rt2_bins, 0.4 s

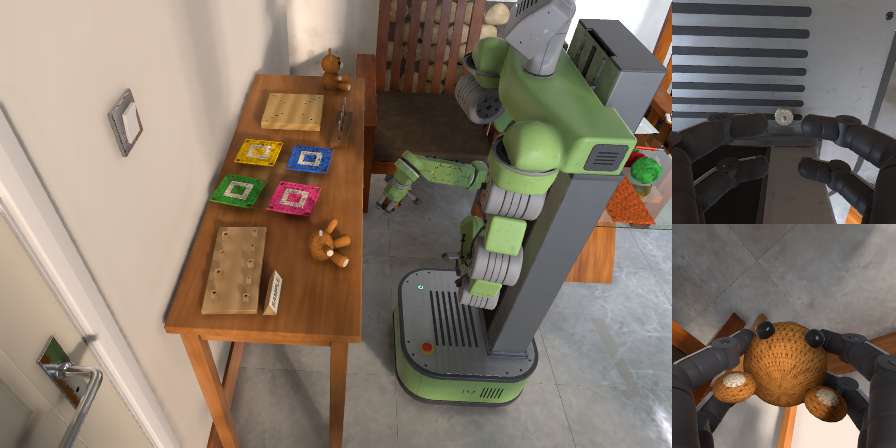R 282 -257 553, 14 -38 -92, 60 77 -22, 44, tips 20 -29 145, 18 31 145, -18 32 145, -18 -30 145. L 9 -87 355, -7 0 -100, 0 -100 0, 22, tips 18 19 130, 18 -19 131, -18 -19 131, -18 19 130. Base. Camera 430 984 1643, 2 -72 -70, -100 -5 2

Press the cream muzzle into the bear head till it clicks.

0 128 128 128 128 128 128 197 128 128 128 128 128 128 128 128 128 128 128 128 126 128 117 128 127 128 185 128 134 128 128 123 128 128 122 128 128 134 128 128 128 128
